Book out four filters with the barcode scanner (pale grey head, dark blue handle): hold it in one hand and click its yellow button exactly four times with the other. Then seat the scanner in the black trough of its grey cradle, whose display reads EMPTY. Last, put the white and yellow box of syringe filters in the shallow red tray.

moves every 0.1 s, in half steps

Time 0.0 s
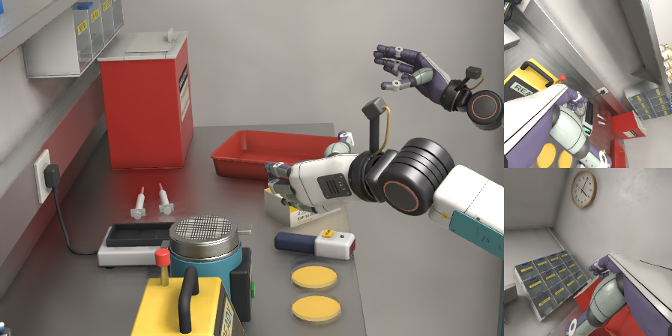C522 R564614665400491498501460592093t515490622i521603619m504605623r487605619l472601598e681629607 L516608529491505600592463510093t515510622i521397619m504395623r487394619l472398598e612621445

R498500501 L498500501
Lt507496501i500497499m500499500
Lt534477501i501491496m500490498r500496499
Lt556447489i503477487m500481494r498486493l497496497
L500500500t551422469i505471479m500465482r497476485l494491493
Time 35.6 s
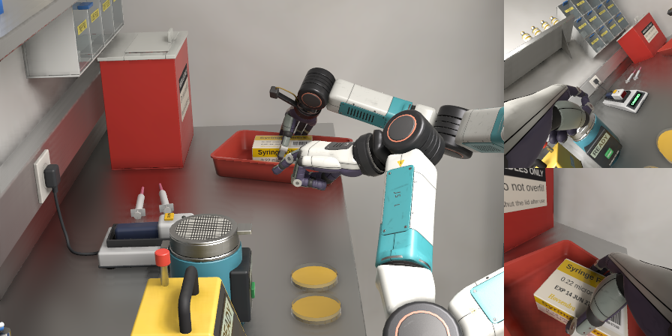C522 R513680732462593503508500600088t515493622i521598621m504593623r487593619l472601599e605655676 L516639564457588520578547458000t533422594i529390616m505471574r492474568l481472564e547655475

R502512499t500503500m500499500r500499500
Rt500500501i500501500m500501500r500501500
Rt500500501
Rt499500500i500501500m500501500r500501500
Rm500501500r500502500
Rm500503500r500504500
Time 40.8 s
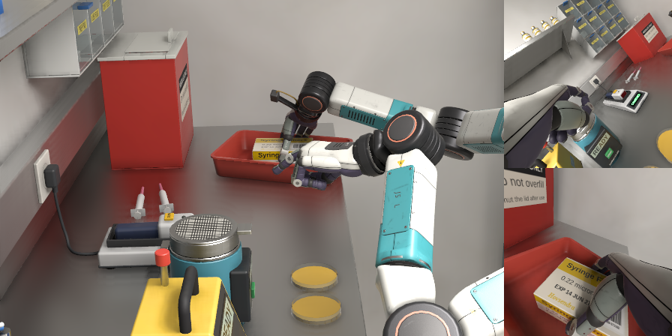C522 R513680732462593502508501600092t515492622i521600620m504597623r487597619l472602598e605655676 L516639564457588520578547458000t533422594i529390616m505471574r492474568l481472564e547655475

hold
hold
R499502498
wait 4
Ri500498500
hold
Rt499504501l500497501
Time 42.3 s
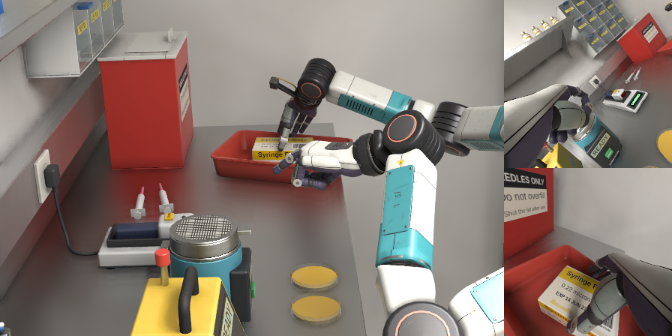C522 R513671732462593502508501600089t514494623i521599620m504597623r487597619l472599600e603652677 L516639564457588520578547458000t533422594i529390616m505471574r492474568l481472564e547655475

R514416488t501499500m500501500r500501500l500503499
R525414475t501497499i500503499m500504500r500504500
R536422461t501496499i500503499m500508500r500507500
R540436456r500504501e536474517
R536448461i500502500e533474514
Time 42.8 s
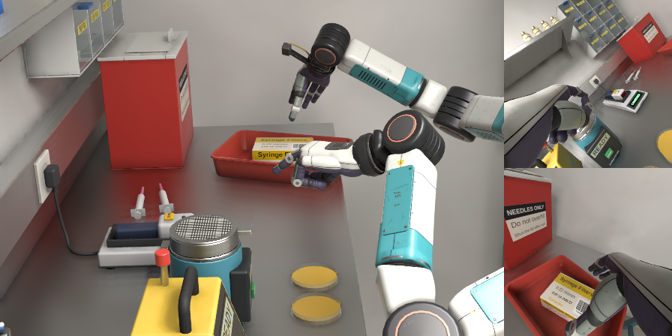C522 R521650723462592503508500600093t515491622i521602619m504605623r487604620l472601598e608645680 L516639564457588520578547458000t533422594i529390616m505471574r492474568l481472564e547655475

R529458469m500501500r500502500
R520472478
R512484489
R504494495
hold
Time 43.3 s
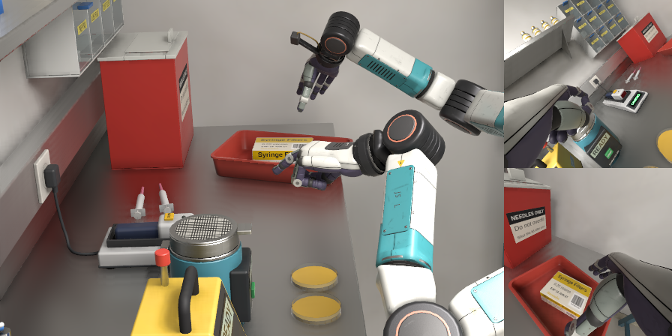C522 R525645719462593502508501600093t515490622i521603619m504605623r487606620l472601598e612642681 L516639564457588520578547458000t533422594i529390616m505471574r492474568l481472564e548655475

hold
hold
hold
hold
hold
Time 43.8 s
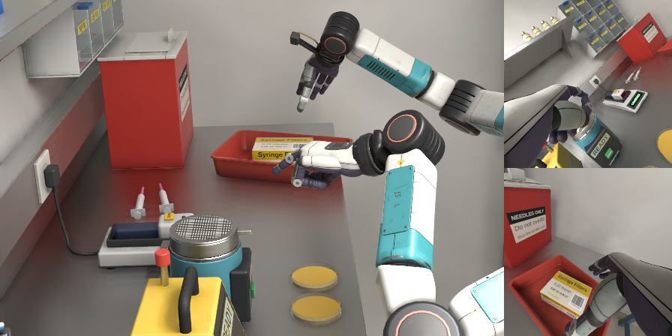C522 R525645719462593502508501600093t515490622i521603619m504605623r487606620l472601598e612642681 L516639564457588520578547458000t533422594i529390616m505471574r492474568l481472564e548655475

hold
hold
hold
hold
hold
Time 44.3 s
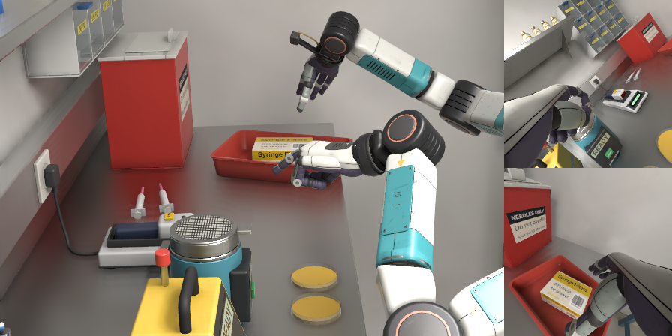C522 R525645719462593502508501600093t515490622i521603619m504605623r487606620l472601598e612642681 L516639564457588520578547458000t533422594i529390616m505471574r492474568l481472564e548655475

done
